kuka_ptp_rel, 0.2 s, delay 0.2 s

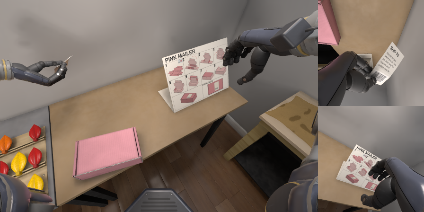R joints 48 85 -27 119 78 -115 37, 402 -196 1208, 16 5 -99, 94 29 17, 50, tips 15 14 124, 21 79 125, 4 79 125, -12 80 122, -28 82 109. L joints 82 77 -68 83 117 -73 156, 547 374 1121, 85 -52 0, 19 32 93, 0, tips 15 -42 123, 20 -53 125, 4 -51 125, -13 -47 122, -28 -50 109. Torso joints 579. Base. Head 0 52. Camera 110 3 1433, 61 0 -79, 0 -100 0

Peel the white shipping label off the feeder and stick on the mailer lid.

R: PTP_REL {A1 0.02, A2 -0.18, A3 -0.19, A4 -0.20, A5 -0.23, A6 0.17, A7 -0.30}
R: GRIP(50.3)
L: PTP_REL {A1 -0.25, A2 0.05, A3 -0.08, A4 -0.19, A5 -0.07, A6 0.09, A7 0.04}
L: SET_thumb({thumb_x -1.1, thumb_y 0.8, thumb_z -0.1})
L: SET_middle({middle_x 0.4, middle_y 0.9, middle_z -0.9})
SET_base({forward -36.3, left 22.4, turn_left 5.18})
